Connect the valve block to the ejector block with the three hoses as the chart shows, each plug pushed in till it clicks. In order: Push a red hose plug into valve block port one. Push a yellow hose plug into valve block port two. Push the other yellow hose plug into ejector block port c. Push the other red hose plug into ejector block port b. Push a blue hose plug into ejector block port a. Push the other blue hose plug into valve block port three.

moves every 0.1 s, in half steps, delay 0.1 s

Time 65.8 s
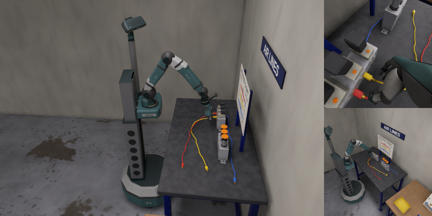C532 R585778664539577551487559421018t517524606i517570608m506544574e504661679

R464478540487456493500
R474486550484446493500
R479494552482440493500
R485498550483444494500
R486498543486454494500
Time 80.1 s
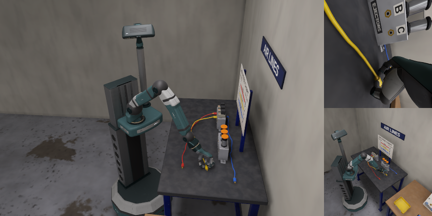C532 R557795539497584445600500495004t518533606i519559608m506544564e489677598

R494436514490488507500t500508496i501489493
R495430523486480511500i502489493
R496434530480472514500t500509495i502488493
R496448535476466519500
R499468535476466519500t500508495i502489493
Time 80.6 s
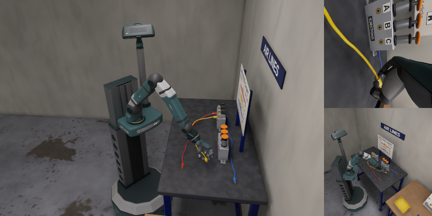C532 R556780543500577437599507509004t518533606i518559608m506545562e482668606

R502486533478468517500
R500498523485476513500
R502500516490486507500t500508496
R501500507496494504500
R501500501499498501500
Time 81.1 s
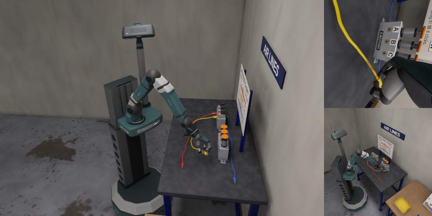C532 R557775550508566425593523530004t518533606i518559608m506545562e479664611

hold
R500500500500500500500
hold
hold
R501502504499496504500
R504504507496490510500
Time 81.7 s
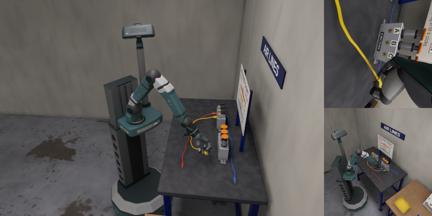C532 R557775550508565425592524531004t518533606i518559608m506545562e479664611

R511508514492480517500
R516512521487470524500
R520516528485460533500
R520518531483454537500t500509495i503488492
R523518534482448538500t500512494i503486491
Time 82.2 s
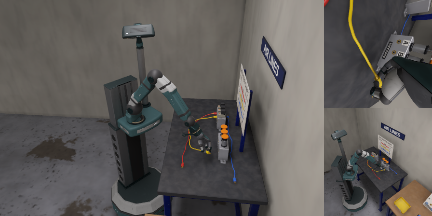C532 R560777554513560421578543546004t518533606i518559608m506545562e482666611

R523518534483448537500t500514492i503484488
R524518532485446535500t500516491i502482487
R523518531486446534500t501518489i502480485
R520516528490452530500t502520488i503478483
R516512524493460524500
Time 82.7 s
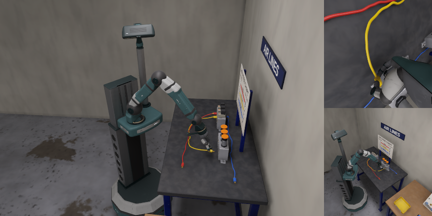C532 R567782563534556424527572565004t517533606i519559608m506545562e488669613

R511508517494470517500
R509506511496480510500t502517490i504481486
Rt501513493i503484489m500501499
Rt500509495i502488492
R500500500501500501500t500508496i502489493
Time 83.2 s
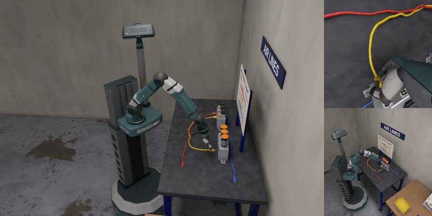C532 R570784566542557429506576565004t518533606i519559608m506545562e491671613

hold
R500500500500500500500
Rm500499501
hold
hold
R504500499499500499500
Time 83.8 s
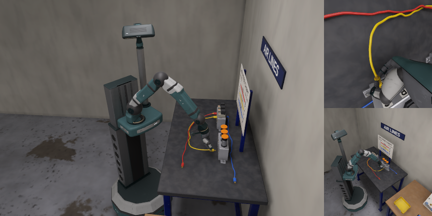C532 R570784566542557430505576565004t518533606i518559608m506545562e491671613

R508500497499500496500
R514500497
R517500497
R517500497
R513500498
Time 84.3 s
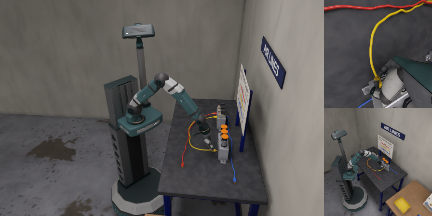C532 R573784566543556429507576564004t518533606i518559608m506545562e492672613

R510498499
R510498499
hold
hold
Rt500510495i503487491
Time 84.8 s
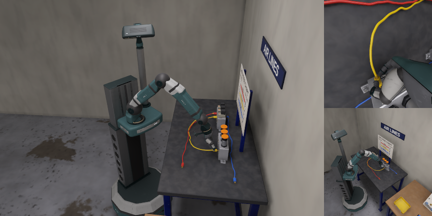C532 R575784565543556429507576565004t519533606i518559608m506545562e493673613

Rt500513493i503485489
R503500500t500516491i504482487
R506500497t501519489i505480485
R508500497t500521487i504478483
R516498496
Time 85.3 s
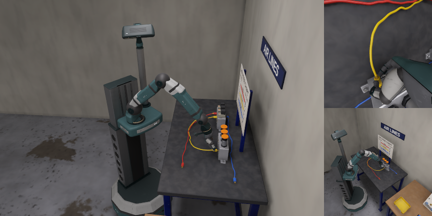C532 R575784565543556429507576565004t519533606i518559608m506545562e494673613

R520496494
R521498493
R525496491
R525494491
R524492493t501521487i504479486
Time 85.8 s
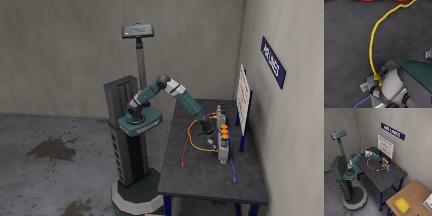C532 R578784565543557430506576565003t519534606i519559607m506545562e495675612

R517494494
R517494494499500499500
hold
hold
R510494496
R503496497
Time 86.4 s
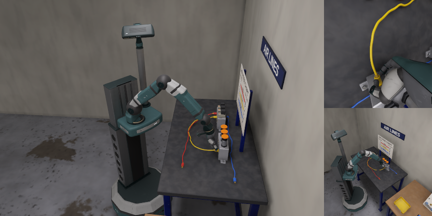C532 R579784565543557430506576565003t520534605i519559608m506545562e496676612

R497498500
R492500503
R492500503
hold
hold
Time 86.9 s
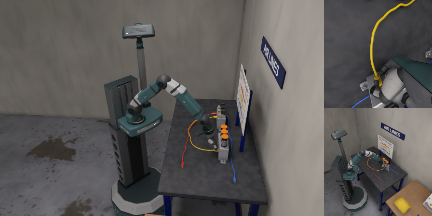C532 R578784565543556430506576565003t519534606i518559609m506545562e495675612

R496498501t501516490i504483488
R499498501t500506497i501494497
Rt500499500i500501500
Rt500496501i500503500
Rt500494501i499505499
Rt499488501i499511498m500499505
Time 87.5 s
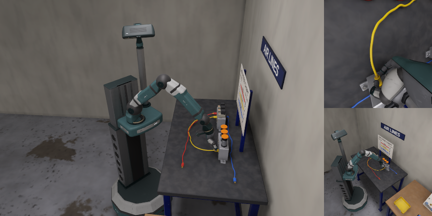C532 R578784565543556429507576565004t519534606i518561609m506545562e495675612

Rt499492501i499509499m500499506
Rt498496500i499505500m500500506
Rm500500506
R496496504i500499500m500500506
R490492510
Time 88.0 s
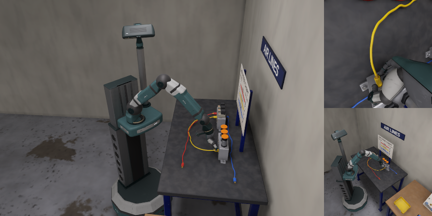C532 R578784565543556430507576565019t517524607i517571608m506544569e495675612

R476482516m500500503
R465472519
R451460516501508496500
R441456509506520491500
R433458496510534487500
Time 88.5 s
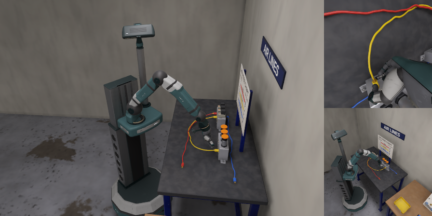C532 R572779568543556429507576565018t517524607i517570608m506544574e488668615

R432464484513546482500
R435472475515554476500
R438482472517558474500
R438492469518560473500
R439500468518560470500
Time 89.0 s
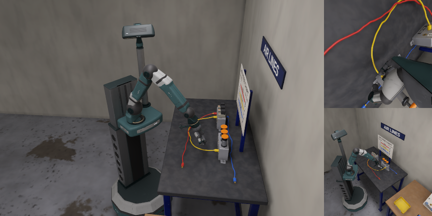C532 R553770565522559422548563561018t517524607i517570608m506544574e474659619

R440504467517558469500
R439508468517556469500
R438516467518558467500
R438522467518558467500
R438530467518556467500
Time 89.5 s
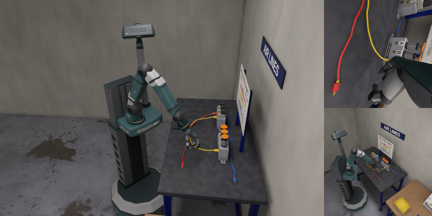C532 R538771558501568426585538536018t517524607i517570608m506544574e467657618

R438538467517554466500
R443540469514550469500
R450538474513540473500
R464528482508530480500
R476518487506518489500
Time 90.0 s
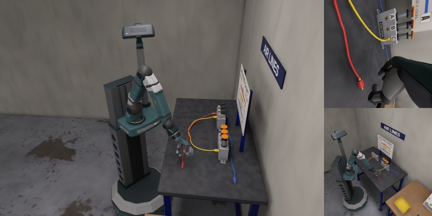C532 R522781550491581442599505491018t517524607i517570608m506544574e467659611

R487508493503508494500
hold
hold
hold
hold
R500508497500500500500
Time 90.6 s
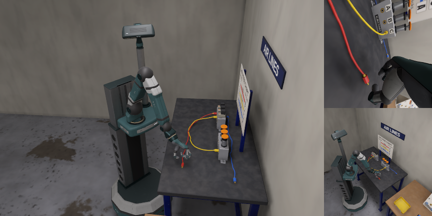C532 R519784549491583445599500483018t517524607i517570608m506544574e467660609

R503518494
R504532493503502500500
R506540491
R503544494503502500500
R503538497
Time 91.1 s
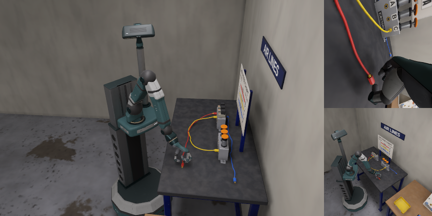C532 R520791547490583446598500482018t517524607i517570608m506544574e471663604

R501528499
R500516500
R500508500
hold
hold
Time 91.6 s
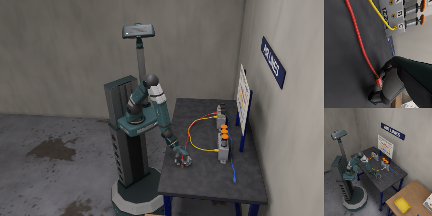C532 R520796547490584446598500481018t517524607i517570608m506544574e476667600

Rt501505500i501495500
hold
hold
Ri500495500
Ri500495500
Rt500502500
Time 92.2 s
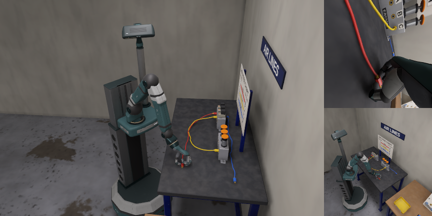C532 R520796547490584446598500481010t517529607i518564608m506544574e476667600

Rt500503500i500495500
Rt500504500i500495500
Rt500504500
Rt501503498i501497498
Rt502512493i503489493m500500497
